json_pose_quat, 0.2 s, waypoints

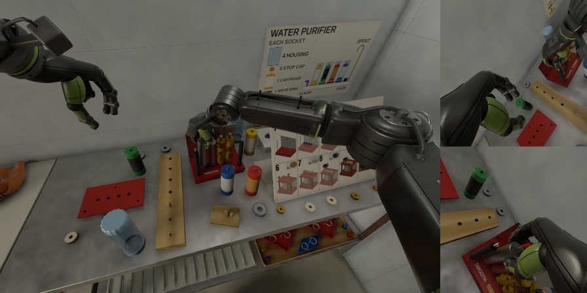R 562 76 980, 7 -4 -100, 67 74 2, 22, tips 15 30 124, 24 67 125, 6 65 124, -10 43 56, -22 42 51. L 422 256 1180, 1 0 -100, -99 17 -1, 35, tips 15 -22 124, 24 -72 126, 6 -72 125, -10 -40 66, -21 -39 60. Base. Head 2 43. Camera 106 5 1402, 72 2 -69, 3 -100 0
{"right": {"position": [0.562, 0.076, 0.980], "rotation": [0.040, 0.362, 0.931, -0.004], "gripper": 0.022, "thumb": [0.015, 0.030, 0.124], "index": [0.024, 0.067, 0.125], "middle": [0.006, 0.065, 0.124], "ring": [-0.010, 0.043, 0.056], "little": [-0.022, 0.042, 0.051]}, "left": {"position": [0.422, 0.256, 1.180], "rotation": [0.002, -0.645, 0.764, -0.004], "gripper": 0.035, "thumb": [0.015, -0.022, 0.124], "index": [0.024, -0.072, 0.126], "middle": [0.006, -0.072, 0.125], "ring": [-0.010, -0.040, 0.066], "little": [-0.021, -0.039, 0.060]}, "base": [0.000, 0.000, 0.000], "head": [0.031, 0.759]}

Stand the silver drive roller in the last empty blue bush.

{"right": {"position": [0.570, 0.076, 0.977], "gripper": 0.007, "thumb": [0.018, 0.053, 0.116], "index": [0.022, 0.053, 0.121], "middle": [0.006, 0.056, 0.121], "ring": [-0.010, 0.043, 0.055], "little": [-0.022, 0.042, 0.050]}, "left": {"thumb": [0.015, -0.021, 0.124], "ring": [-0.010, -0.040, 0.065]}}
